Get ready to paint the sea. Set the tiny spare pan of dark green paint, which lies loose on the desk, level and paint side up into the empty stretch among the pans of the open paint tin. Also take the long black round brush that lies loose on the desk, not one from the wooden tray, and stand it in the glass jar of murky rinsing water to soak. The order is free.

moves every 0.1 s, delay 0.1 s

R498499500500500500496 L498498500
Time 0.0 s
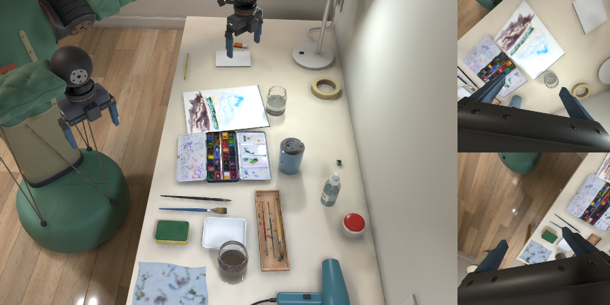C550 R416701434500600500575500567110e306662373 L514712539500600500575500567110e475688655

R501502501500499500500
R506508502500497500486
R514519503500493500500
R523530504500490500488
R529538506500487500500
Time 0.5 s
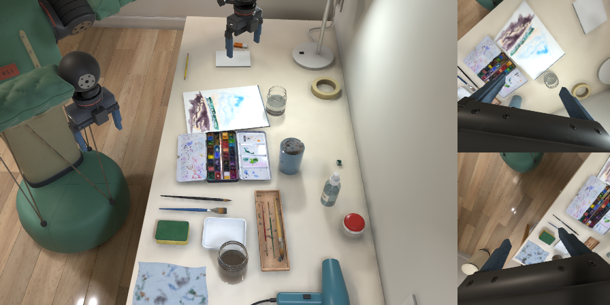C550 R420707434499600500570500571086e310664373 L514712539500600500575500567110e475688655

R532541506500486499489e535524506
R531541506500486499500
R531541506500485499489
R531542507500485499500
R532542507500486499490
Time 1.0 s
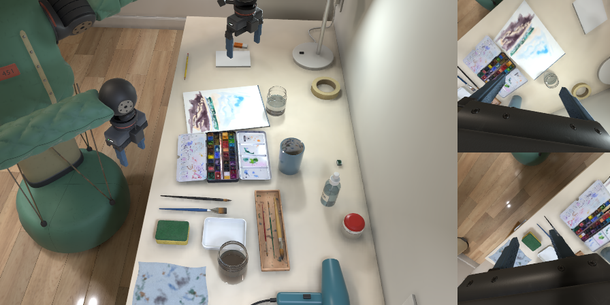C550 R437728437500600500550500587062e325676375 L514712539500600500575500567110e475688655

R532543506500486500500
R531543506500486499491e534526514
R529544506500487499500
R527543505499488499493
R526545505499488499500 L498498500
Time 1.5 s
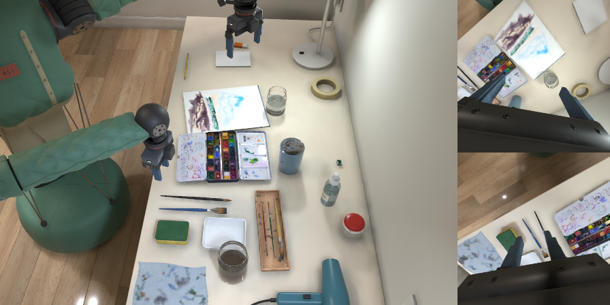C550 R454752440499600500528500596036e340689381 L514712539500600500575500567110e475688655

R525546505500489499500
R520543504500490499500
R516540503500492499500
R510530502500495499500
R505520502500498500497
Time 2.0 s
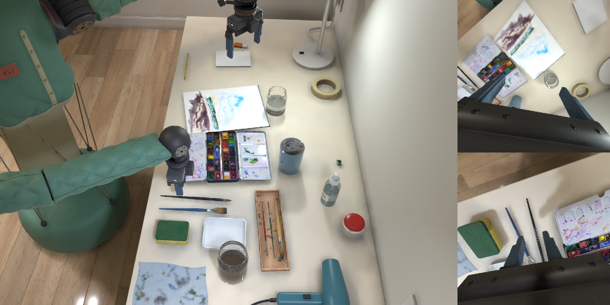C550 R465774442500600500510500599036e351702387 L514712539500600500575500567110e475687655

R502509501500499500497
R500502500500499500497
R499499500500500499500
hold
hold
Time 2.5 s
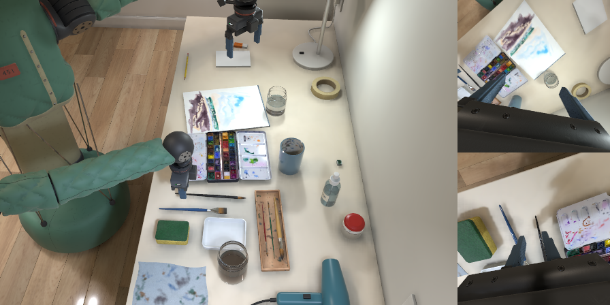C550 R466778443500600500509500600033e353705388 L514712539500600500575500567110e475688655

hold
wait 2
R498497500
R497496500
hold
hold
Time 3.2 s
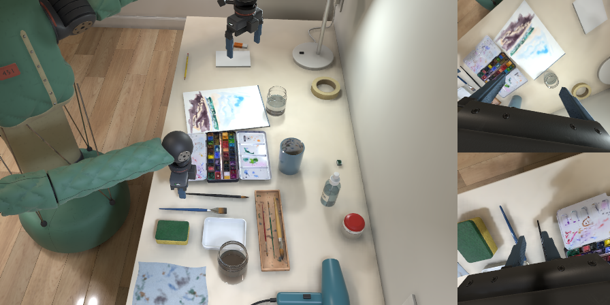C550 R466778443500600500509500600033e353705388 L514712539500600500575500567110e475687655

R499499500
hold
R503499501
R509498502
R520498504500499500493
R531498506
R532502507500499500490
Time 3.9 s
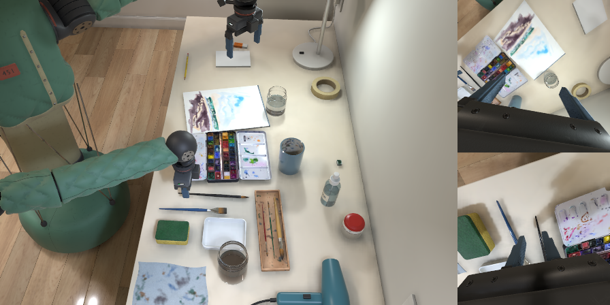C550 R470778443500600500509500600033e356706390 L514712539500600500575500567110e475688655

R523509505
R512513502
R504514500
R500512500
R498511500
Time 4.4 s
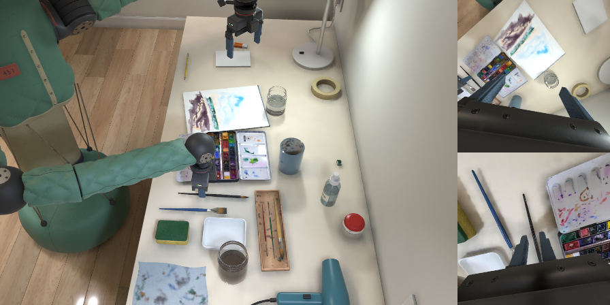C550 R481783445500600500508500600023e364709397 L514712539500600500575500567110e475687655

R499507500
R499503500
hold
R498498500499500500477
hold
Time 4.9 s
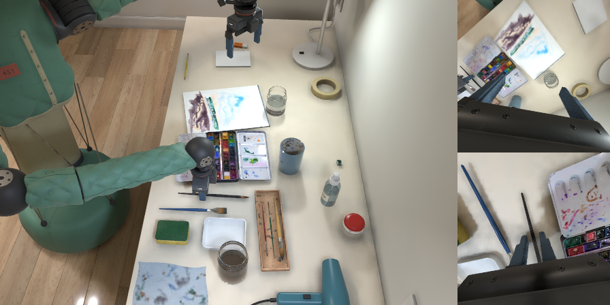C550 R481787445500600500508500600023e365711398 L514712539500600500575500567110e475687655

hold
R499499501
hold
hold
hold
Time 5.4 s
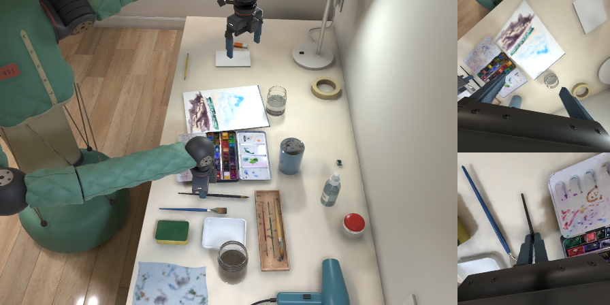C550 R481787445500600499508501600006e365711398 L514712539500600500575500567110e475687655

hold
R499490500501501500500
R499480500502502500500
R499466499505507501500
R499459500508511503500
R500457499510515504500
R500463500511516504500
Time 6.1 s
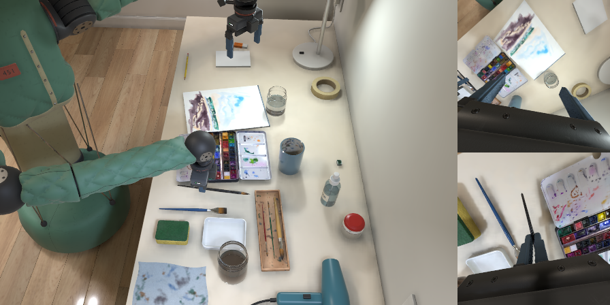C550 R481775445498600506517494598006e364707397 L514712539500600500575500567110e475687655

R500466499512516503500
R501466499512516503500e501499501
R501467499511516504500e502497502
R501465500511517504500
R501469499512517504500
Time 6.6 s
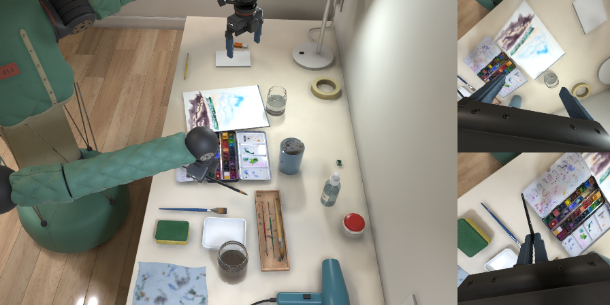C550 R482758445496596527545478587006e362704395 L514712539500600500575500567110e475687655

R503467497512516503500
R503471494511516504500
R505473493511516504500
R506475491512516503500
R507477489512516503500
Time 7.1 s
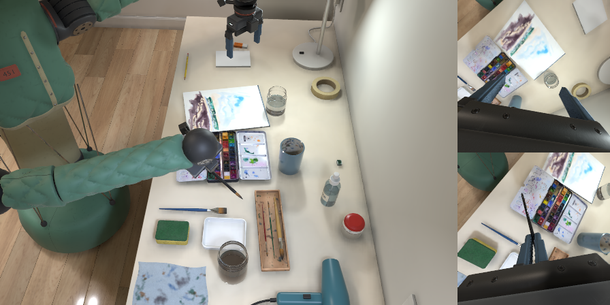C550 R484743443500589546569467564006e359704393 L514712539500600500575500567110e475688655

R508479487512517504500
R509481487511517504500
R509482486511517503500
R510482484511516503500
R510484482511516503500
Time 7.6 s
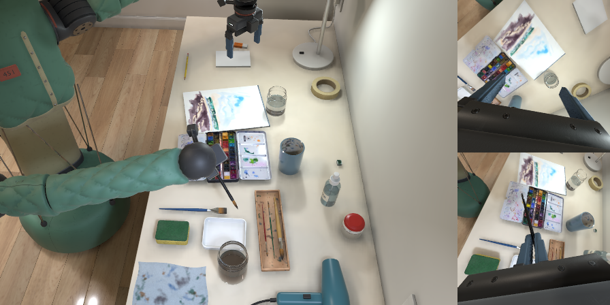C550 R489733436511578562586462533006e357706391 L514712539500600500575500567110e475688655

R511485482511516503500
R512487481511516504500
R513487479512516504500
R513488478512517503500e507504504
R513489477511517503500
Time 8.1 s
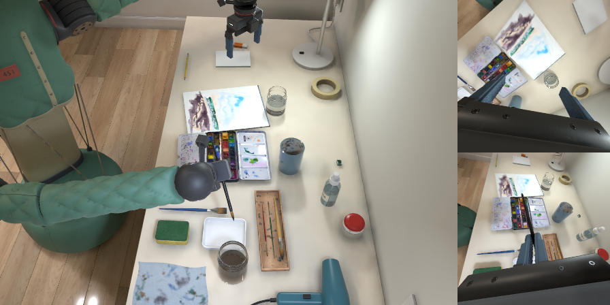C550 R496726426525566571594465499006e356708390 L514712539500600500575500567110e475688655

R514489476511517503500
R514491476511517504500
R515492475512517504500
R516492474512516503500
R516493473511516503500
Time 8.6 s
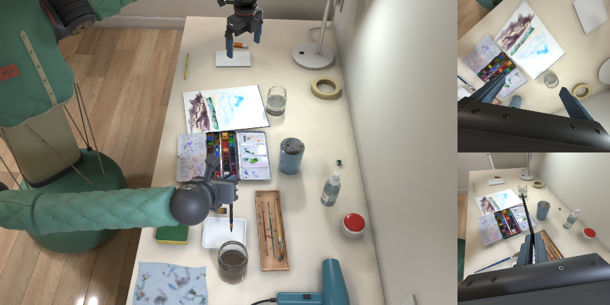C550 R504722414543553573590475465006e355710390 L514712539500600500575500567110e475688655

R515493472511517503500
R515493472511517504500
R515494472511517504500
R514494474510515503500
R511495477509514502500
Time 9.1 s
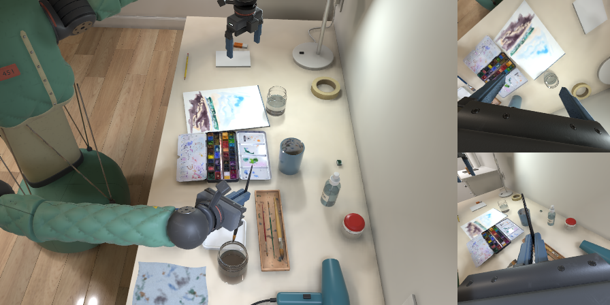C550 R513719399560542568577491437006e357711391 L514712539500600500575500567110e475688656

R508495484507510502500
R504496491504506501500
R501496497
hold
hold
